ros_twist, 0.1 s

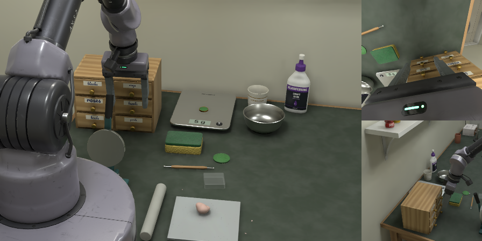R 623 0 870, 22 1 -98, -7 100 0, 76. Camera -734 -372 1600, 86 15 -49, 18 -98 1

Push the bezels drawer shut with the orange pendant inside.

twist: {linear: {x: -0.048, y: 0.008, z: 0.125}, angular: {x: 0.00, y: 0.00, z: 0.00}}
gripper: {position: 0.084}
